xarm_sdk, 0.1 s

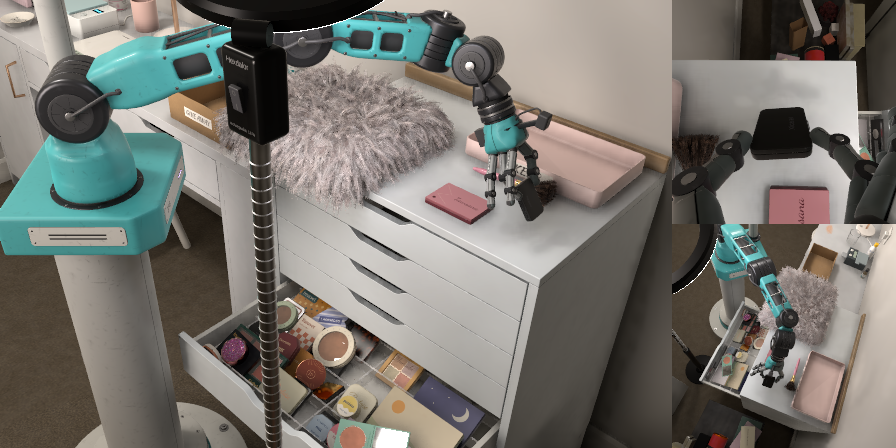R 772 -68 538, 39 -35 -85, -66 -76 1, 45, tips 0 -33 122, 19 79 114, 0 27 123, -19 79 114. Camera 443 -1106 1193, 1 82 -58, 100 -1 0
arm.set_servo_cartesian([772.5, -68.3, 537.5, 179.2, -31.8, -40.5])
arm.set_gripper_position(361)
arm.move_thumb(0.0, -33.0, 121.8)
arm.move_index(19.3, 78.9, 113.8)
arm.move_middle(0.0, 26.8, 123.0)
arm.move_ring(-19.3, 78.9, 113.8)

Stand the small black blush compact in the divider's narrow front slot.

arm.set_servo_cartesian([753.6, -74.7, 539.5, 179.6, -31.5, -37.7])
arm.set_gripper_position(241)
arm.move_thumb(0.0, -30.4, 121.6)
arm.move_index(19.3, 79.0, 113.8)
arm.move_middle(0.0, 23.1, 122.2)
arm.move_ring(-19.3, 79.0, 113.8)
